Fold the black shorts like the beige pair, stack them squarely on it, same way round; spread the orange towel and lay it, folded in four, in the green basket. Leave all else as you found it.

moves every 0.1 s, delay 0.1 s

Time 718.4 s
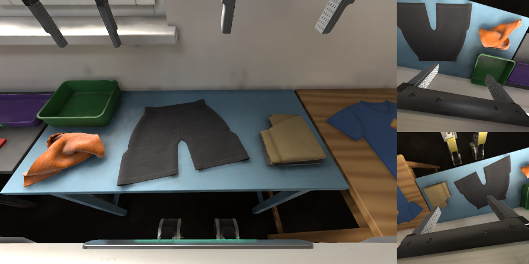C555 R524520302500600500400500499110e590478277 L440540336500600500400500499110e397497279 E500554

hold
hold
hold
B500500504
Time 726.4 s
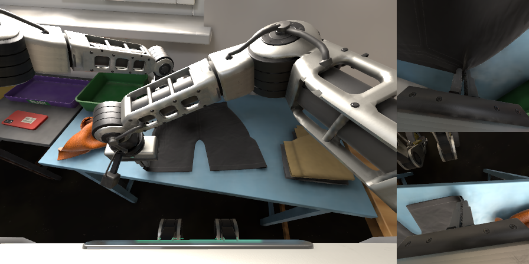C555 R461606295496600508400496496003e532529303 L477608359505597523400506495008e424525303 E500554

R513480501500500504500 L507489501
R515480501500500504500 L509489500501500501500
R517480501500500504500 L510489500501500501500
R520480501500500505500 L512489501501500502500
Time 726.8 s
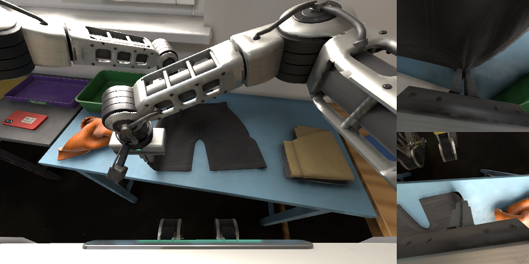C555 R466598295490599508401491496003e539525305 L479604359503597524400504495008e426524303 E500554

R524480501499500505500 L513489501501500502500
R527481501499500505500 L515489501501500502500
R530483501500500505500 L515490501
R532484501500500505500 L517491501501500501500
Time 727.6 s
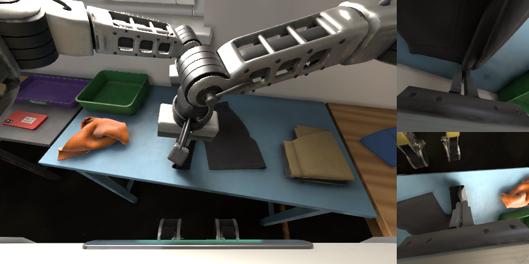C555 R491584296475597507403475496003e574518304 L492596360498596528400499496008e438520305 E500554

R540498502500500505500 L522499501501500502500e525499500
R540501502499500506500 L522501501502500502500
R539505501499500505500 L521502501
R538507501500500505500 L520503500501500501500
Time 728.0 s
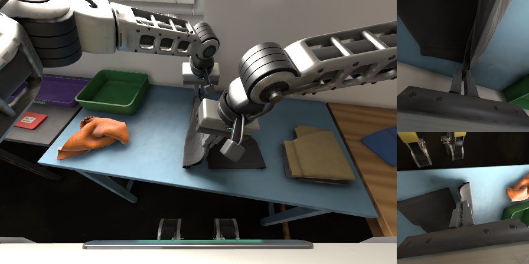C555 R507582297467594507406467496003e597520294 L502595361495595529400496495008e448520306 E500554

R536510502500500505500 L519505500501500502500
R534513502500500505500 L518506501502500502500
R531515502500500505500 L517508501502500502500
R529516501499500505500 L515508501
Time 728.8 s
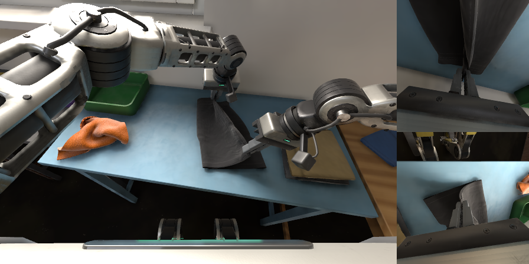C555 R534594298453588506412453496003e624530265 L516600361491594532400492496008e465527303 E500554

R514518501500500504500 L507509500501500501500
R512518501500500504500 L506509500
R510517500500500503500 L505508501501500501500
R507516500500500503500 L505508500501500501500
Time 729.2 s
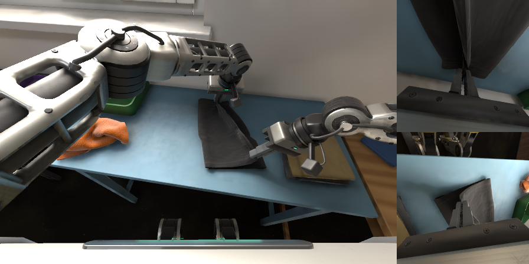C555 R540601299447585506415448496003e626532258 L519604361489594533401490496008e470531302 E500554

R505514500500500503500 L504507500501500501500
R505512501500500502500 L502507500501500501500
R503508500500500501500
R501503500
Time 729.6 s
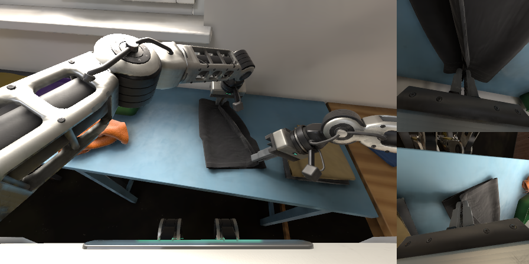C555 R543608299444583506417444496003e627534256 L521608361487593535401488495008e474535300 E500554

L500500500
hold
R500500500500500500525 L500501500500500500536
R501499500 L502500500500500499500
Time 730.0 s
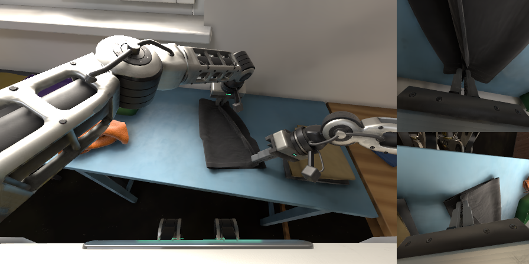C555 R543608299444583506417444496003e627534256 L521608361487593535401488495008e474535300 E500554

R502498500 L503500500500500498500
R504498500 L504499501500500498500
R504497500 L504499501500500497500
R503497500 L504499500500500497500
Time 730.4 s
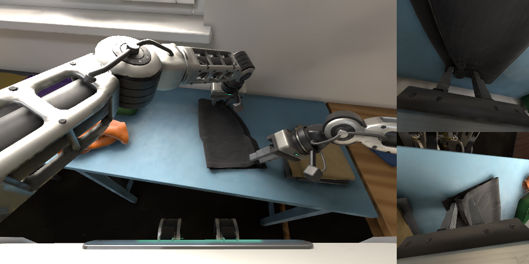C555 R545607299444583506417444496028e627533254 L522608362490593535401491495044e474535300 E500554

R503497500 L503499500500500497500
hold
hold
hold
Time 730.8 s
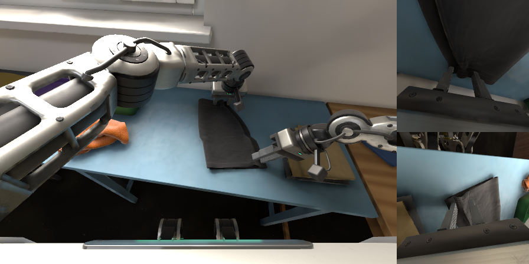C555 R546606299444583506417444496028e628533253 L523608362493593535400494495044e473534300 E500554

R503497501500500500522 L502498500500500499506
R506495501 L503495499501500498500
R509493500500500499500 L504493499501500497500
R510492500500500498500 L505493500501500497500
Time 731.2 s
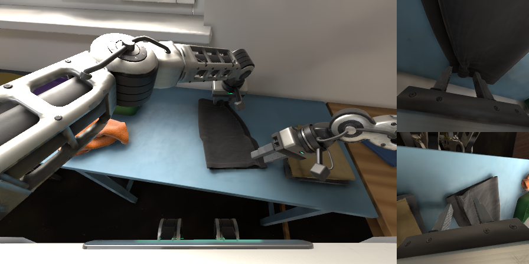C555 R547605299444583506417444496050e628532251 L524606361495593536400496495050e471533301 E500554

R510491500500500498500 L506493499501500497500
R510491501500500498500 L506492499501500497500
R509492500500500498500 L505493500501500497500
R507494500500500498500 L504494500500500497500
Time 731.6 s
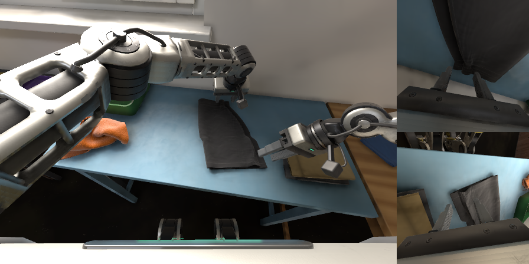C555 R551602299446584506416446496050e629531248 L526603361498593537400500495050e470531302 E500554

R504496500
hold
R500500500
hold
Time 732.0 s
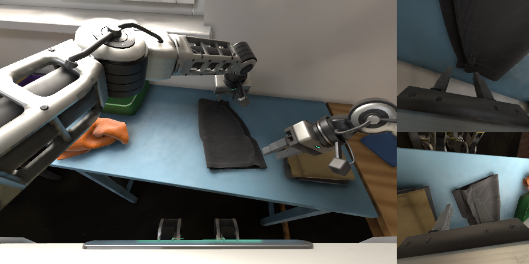C555 R553600299448585506415448496050e629531247 L527602361501593537400503495050e469531302 E500554

R500501500500500500488 L500500500500500500488
R498501500499500497500 L498500501
R496501500499500494500 L496501502499500500500
R494501501500500493500 L494501503498500500500
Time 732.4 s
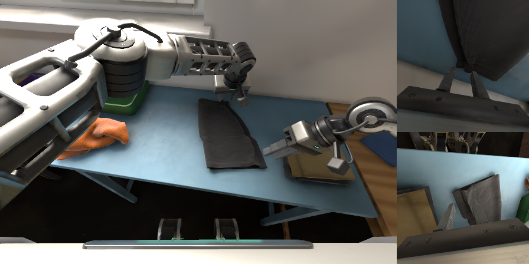C555 R552600299450586505413450496038e629531248 L527602361501593537400503495038e469531302 E500554

R493501501500500492500e497497517 L494502502498500501500
R493501501500500491500 L494502502498500501500
R493501501500499489500 L494503502497500501500
R493502500500499489500 L494503502497500501500
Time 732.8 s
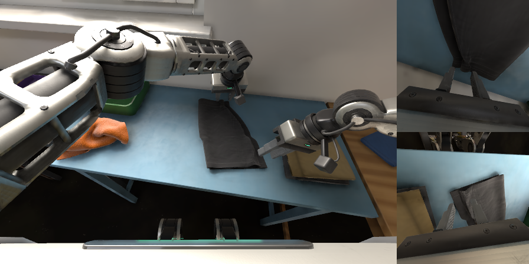C555 R550600300461592505408461496038e627530255 L524603362500594534400502495038e469531302 E500554

R493502500500500489500 L497504501497500501500
R494502500500500489500 L498504501
R494502500500500489500 L499504500499501501500
R494502500500500489500 L499505500
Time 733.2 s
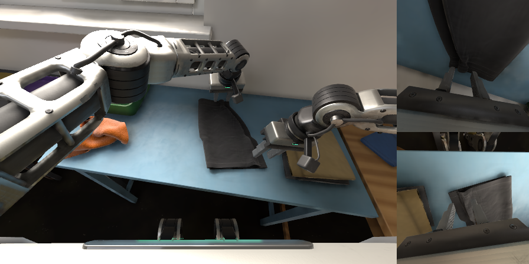C555 R547601300477597505403477496038e623530265 L523604363499595530400500495038e470533302 E500554

R494503500499500489500 L500506500499500500500
R495507500499500490500 L500506500
R496511500500500491500 L500507500
R497516499500499492500 L500507500
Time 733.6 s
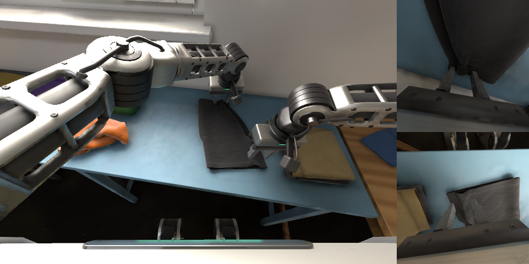C555 R544603300492600504400492496038e616530276 L523607363499596529400500496038e471535301 E500554

R497518499500499494500e485504517 L500506500
R498512500500500497500
hold
hold
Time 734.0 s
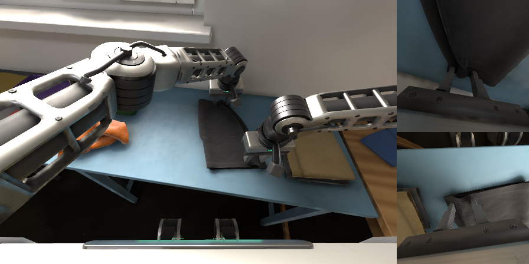C555 R543609300500600505400500495038e611532283 L523609363499596529400500496038e471537301 E500554

hold
R500500500500500500497 L500500500500500500497
hold
R500500500500500500497 L500500500500500500497
hold
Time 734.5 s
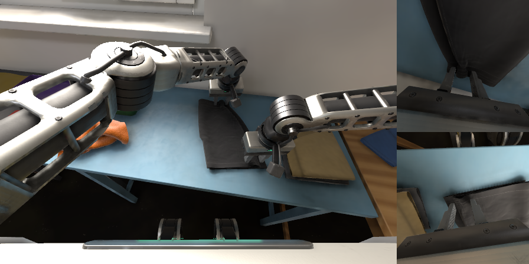C555 R544609300500600505400500495032e611532283 L523609363499596529400500496032e471537301 E500554

R500500499500500500497 L500500500500500500497
hold
R500500500500500500497 L500500500500500500497
hold
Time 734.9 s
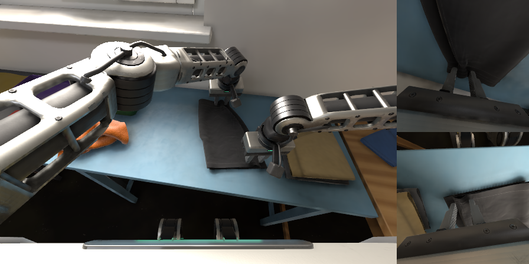C555 R543609299500600505400500495029e611532283 L523609363499596529400500496029e471537301 E500554

R500500500500500500497 L500500500500500500497
hold
R500500500500500500497 L500500500500500500497
hold
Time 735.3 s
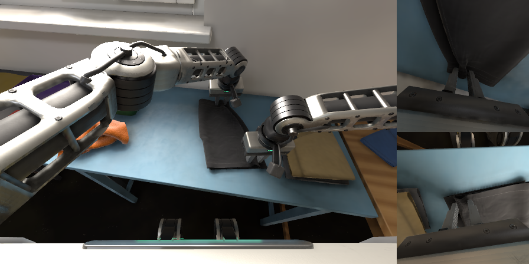C555 R543609299500600505400500495023e611532283 L523609363499596529400500496023e471537301 E500554

R500500500500500500497 L500500500500500500497
hold
R500500500500500500497 L500500500500500500497
hold
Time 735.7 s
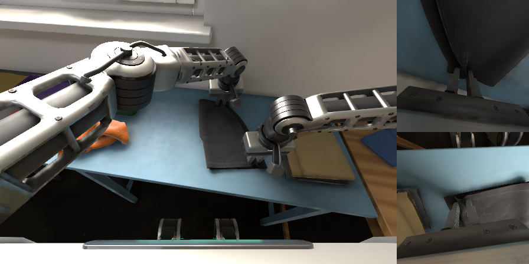C555 R543609299500600505400500495017e611532283 L523609363499596529400500496017e471537301 E500554

R500500500500500500497 L500500500500500500497
hold
R500500500500500500497 L500500500500500500497
hold
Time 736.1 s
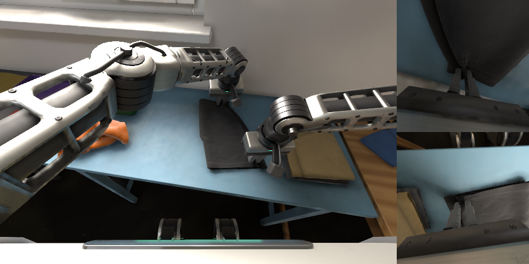C555 R543609299500600505400500495011e611532283 L523609363499596529400500496011e471537301 E500554

R500500500500500500497 L500500500500500500497
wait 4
L500501500500500500508
hold
hold
hold
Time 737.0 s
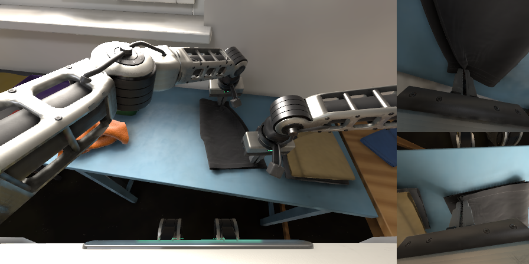C555 R543609299500600505400500495003e611532283 L523609363499596529400500496003e471537301 E500554

hold
R501500500 L501500500
R502500500 L502500500501500499500
R504500500 L504500500
R505500500 L505500501
R506499500 L506500500500500499500
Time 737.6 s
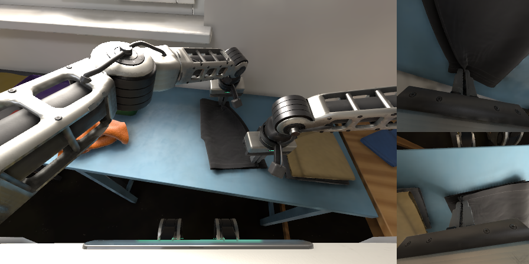C555 R545609299500600505400500495003e612532282 L524609363500595530400501496003e472537300 E500554

R506499500 L507499500501500498500
R506499501 L506499501501500498500
R506500501 L506499501501500498500
R505500500 L506500500
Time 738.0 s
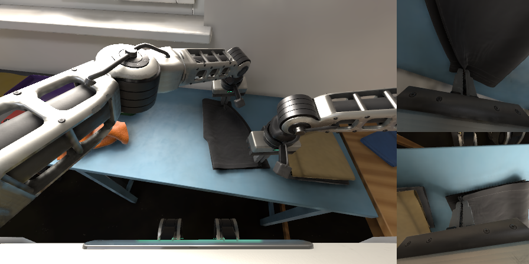C555 R547609300499600505400500495003e613531280 L526608363502595531400503496003e473537300 E500554

R504499500 L505500500500500499500
R503499500 L503500500500500499500
hold
hold
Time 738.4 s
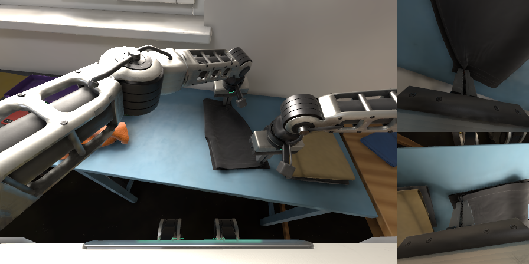C555 R549609300499600505400500495003e615531279 L528608363503595531400505496003e474538299 E500554

hold
R500500500500500500521 L500500500500500500521
hold
hold
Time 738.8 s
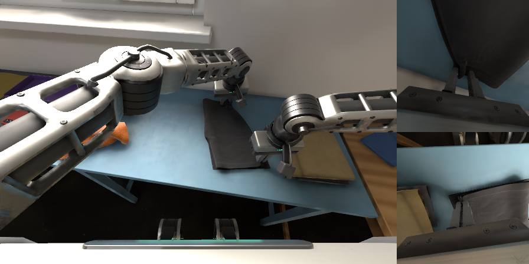C555 R549609300499600505400500495003e615531279 L528608363503595531400505496024e474538299 E500554

hold
hold
hold
hold
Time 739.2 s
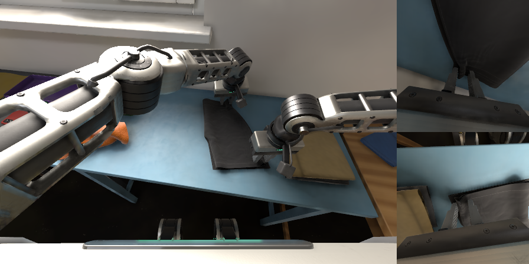C555 R549609300500600505400500495024e615531279 L528608363503595531400505496024e474538299 E500554

hold
R502501500500500499500 L501500500500500499500
R504501500500500498500 L502500500500500498500
R506501501500500497500 L504500500500500496500
R508501501501500496500 L506501500500500496500
R511501500501500496500 L508501500501500495500
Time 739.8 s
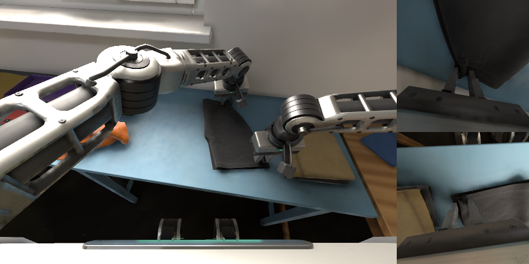C555 R550609300502600505400502495024e615531279 L529608363506595531400508496024e473538300 E500554

R515500500500500496500 L511500500501500495500
R516499500500500497500 L514499500501500495500
R515500501500500497500 L518500499501500495500
R511498501 L516499499501500495500
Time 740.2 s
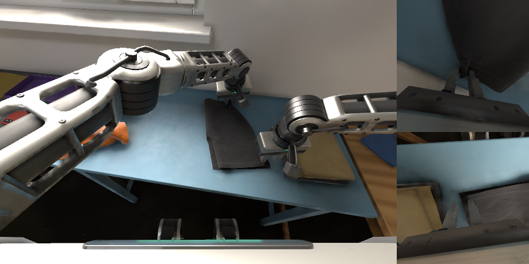C555 R557609300508600506400508495024e617530275 L534608363513594533401516496024e475539299 E500554

R506496502500500500500 L510498499
R503492502500500501500 L504494500501500498500
R502489501500500502500 L502490498501500499500
R501486501500500502500 L501487498501499500500
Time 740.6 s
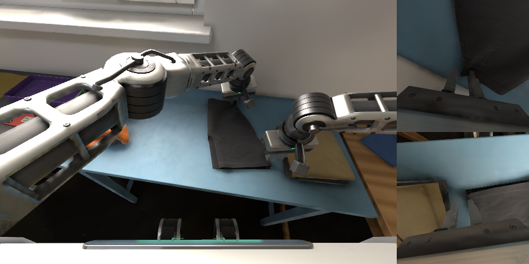C555 R559607301508600505400509495024e618529274 L538607363517593534402520496024e475539299 E500554

R500485501 L501485497501500500500
R500485501500500501500 L500485497501500500500
R500486501500500501500 L498485497
R500489500500500501500 L499489497501500500500
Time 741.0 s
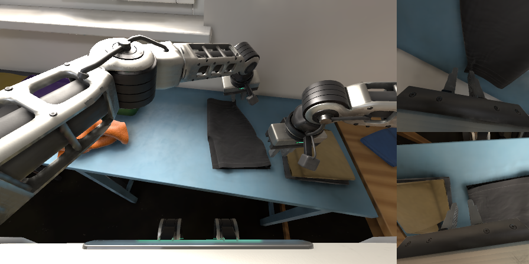C555 R559600301506600505400506495024e621527270 L538600361517592535402520496024e471533301 E500554

L500495499
R500499500
hold
hold
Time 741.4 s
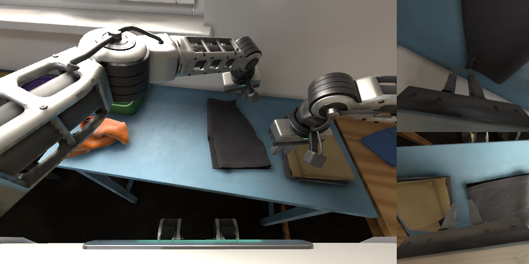C555 R559598301505600506400505495024e621526270 L538598361517592536402520496024e470532301 E500554

R500500500500500500524 L493495496499500501526e492489503
L485490493499500502500e483484507
L481486492499500502500
L480486491498500502500
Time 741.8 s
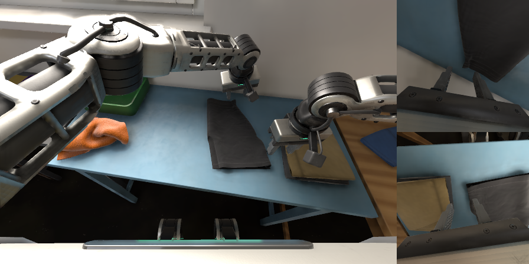C555 R559598301505600505400505495048e621526270 L535596359516592536402519496050e467529303 E500554

L479485490498500502500
R500500501 L477485489498500502500
R497498505500504501500 L475485489498500503500
R494496509499508501500 L474485488498500503500e475482501
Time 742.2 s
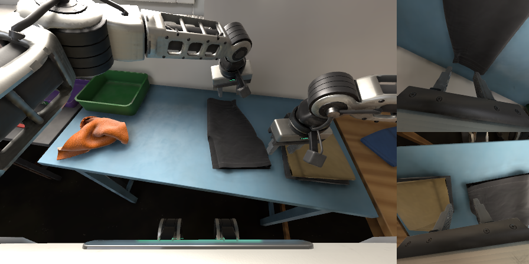C555 R559598301505600505400505495048e621526270 L526590355513593534401516495050e456522305 E500554

R492495512499510501500 L473485488498501503500e473481499
R491495513500511501500 L471485488498501503500
R491496514500512501500e491495513 L469487488498500503500
R490496516499513501500 L468488487498500502500
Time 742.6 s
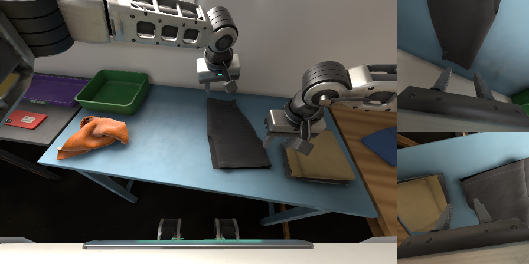C555 R556596306504600504400504509048e618525274 L514583350510595531401512496050e445515305 E500554

R489496517499514501500 L467489487497501502500
R489496518500515501500 L467488487497502502500
R488497519500515501500 L466488487497502502500
R488497519499515502500 L465488487497502501500e467489489
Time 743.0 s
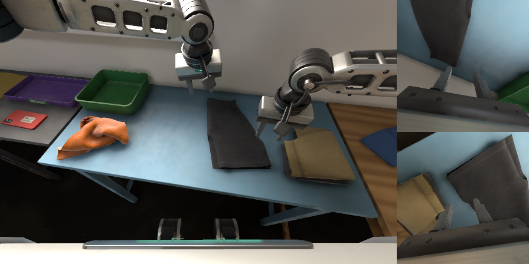C555 R552594313503600502404502529048e613524280 L501578344507596528400509497050e431510303 E500554

R487497521499516502500 L463489487497501501500
R487498522500517502500 L463488487497501502500
R487499522500517501500 L463489487497502502500
R487499523499517501500 L463489487497502501500
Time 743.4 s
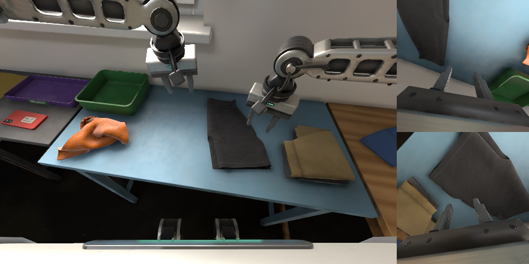C555 R546594322501600501414501551048e607524287 L485573339506597524400507499050e416507297 E500554

R487500523499518501500 L462490487497501501500
R487501524499518500500 L462490487498501502500e471496479
R487502524499517500500 L463491488498502502500e473496478
R487503524500517499500 L463491489497502502500
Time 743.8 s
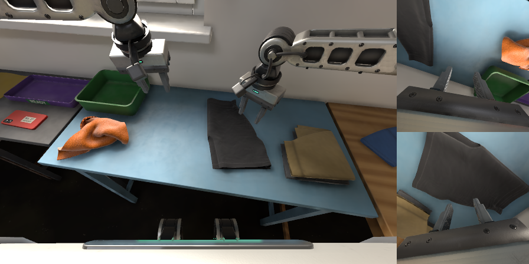C555 R540593333500600498433502574048e597525295 L467568332505598521400505502050e400505286 E500554

R487504524500517499500 L463492489497501501500
R487505524499517499500 L464493489497501501500
R488505524499517500500 L465494489498502501500
R489506523499516500500 L466494490498502502500
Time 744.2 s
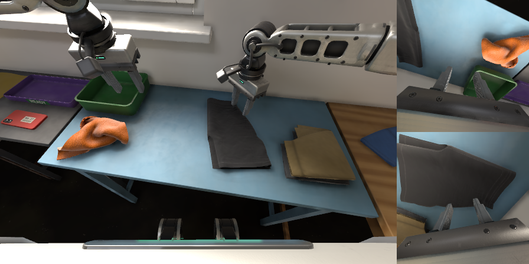C555 R535595342501600497451503587048e590527299 L453565328504598517400504503050e391507279 E500554

R489507522499515500500 L467495490498501502500
R489508522499514499500 L468496491498501501500
R490507521500514499500 L469497492498501501500e486504479
R490507520500513499500 L470498492498501501500
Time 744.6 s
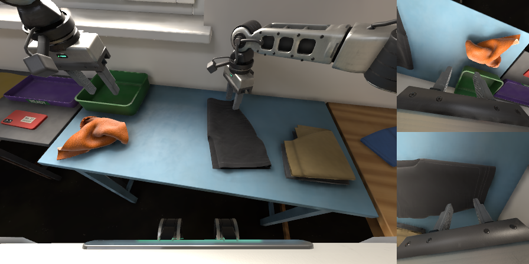C555 R530598351501600494472506596048e579530303 L439563323503599514400502506050e383510269 E500554

R491508519500512500500 L472498493498501501500
R491508518499512500500 L473499493498501501500
R492506517500511500500 L476499494498501501500
R493506514500509500500 L478500495
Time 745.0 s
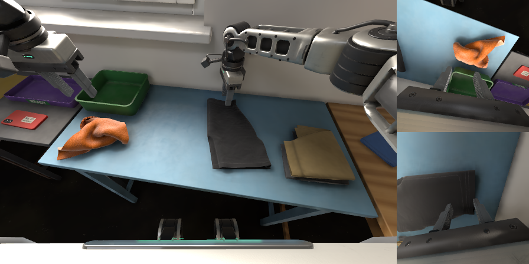C555 R526601360500600493491507599048e568533306 L427562320502599512400501507050e378513260 E500554

R496504509500505500500 L486500497499500501500
hold
hold
hold
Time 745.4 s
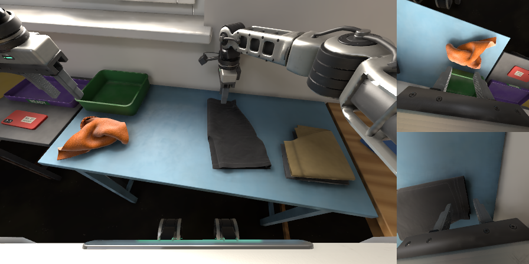C555 R524603364500600493499507600048e560535306 L421562319501599510400500508050e376515257 E500554

R500502500
R500505500
R501508499
R501509499
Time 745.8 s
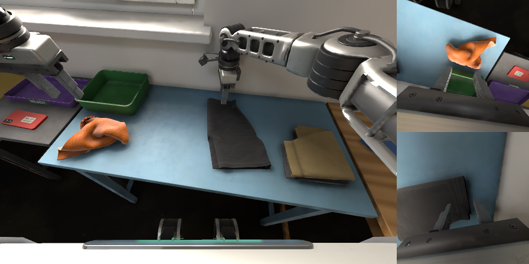C555 R524604363500600493499507600048e560535306 L421562319501600510400500508050e376515257 E500554

R501510499
R500510500
R500510499
R501509499
